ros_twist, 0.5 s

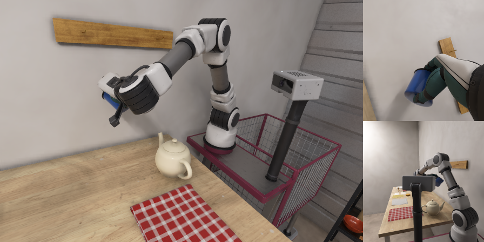R 803 -128 297, -39 -70 -60, 49 -71 50, 69, tips 15 2 125, 20 96 127, 4 77 125, -12 85 122. Camera 991 500 514, -55 -73 -41, -82 56 11

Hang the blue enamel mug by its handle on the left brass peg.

twist: {linear: {x: 0.041, y: -0.012, z: 0.073}, angular: {x: -0.49, y: 0.45, z: 0.27}}
gripper: {position: 0.054}
thumb: {thumb_x: 0.000, thumb_y: 0.000, thumb_z: 0.000}
index: {index_x: 0.000, index_y: 0.000, index_z: 0.000}
middle: {middle_x: 0.001, middle_y: 0.003, middle_z: 0.002}
ring: {ring_x: -0.002, ring_y: 0.002, ring_z: 0.000}
